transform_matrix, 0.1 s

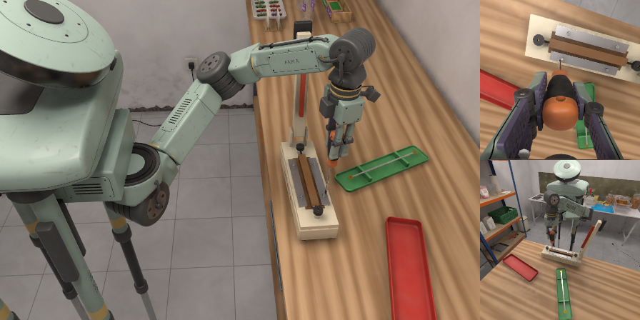R 686 78 245, 0 0 -100, -28 96 0, 31. Base. Camera 443 -657 889, 2 73 -68, 100 -4 -1
matrix: -0.961 -0.277 0.001 0.686 -0.277 0.961 0.001 0.078 -0.001 0.001 -1.000 0.245; gripper: 0.031
base: 0.000 0.000 0.000

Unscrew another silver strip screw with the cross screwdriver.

matrix: -0.961 -0.278 0.001 0.683 -0.278 0.961 0.001 0.084 -0.001 0.001 -1.000 0.242; gripper: 0.022
